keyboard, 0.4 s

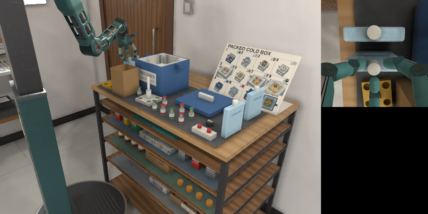R -197 418 1570, 19 97 18, 24 13 -96, 35, tips 0 -25 152, 22 13 153, -22 13 153. Base. Camera 1438, 0 44 90, 100 0 0

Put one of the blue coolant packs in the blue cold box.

> x11 thumb 0 5 0 index -5 -3 1 middle 5 -3 1
